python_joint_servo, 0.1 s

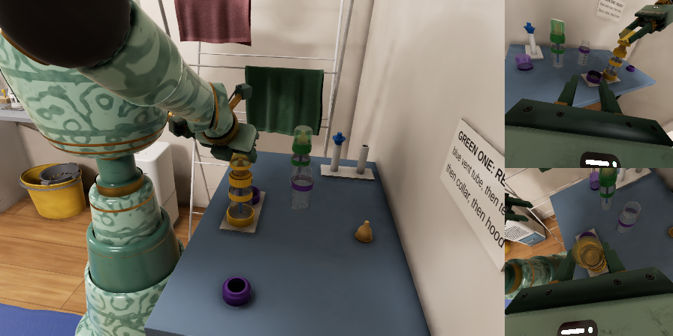R joints 59 82 -106 135 33 -23 -146, 298 -222 184, 40 56 -73, 81 -59 -1, 49. L joints -29 20 -22 109 115 -32 79, 260 44 123, 56 -81 -16, -82 -57 0, 40. Torso joints 455. Base. Camera 158 -845 502, 23 85 -48, 97 -25 2
right.servo_j([1.037, 1.438, -1.850, 2.356, 0.576, -0.396, -2.553])
right.gripper.move(0.049)
left.servo_j([-0.498, 0.341, -0.388, 1.907, 2.003, -0.564, 1.386])
left.gripper.move(0.040)
torso.move(0.455)
base.move(0.000, 0.000, 0.000)

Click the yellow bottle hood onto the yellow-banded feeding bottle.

right.servo_j([0.977, 1.403, -1.834, 2.309, 0.470, -0.370, -2.487])
right.gripper.move(0.041)
left.servo_j([-0.499, 0.341, -0.388, 1.907, 2.004, -0.564, 1.385])
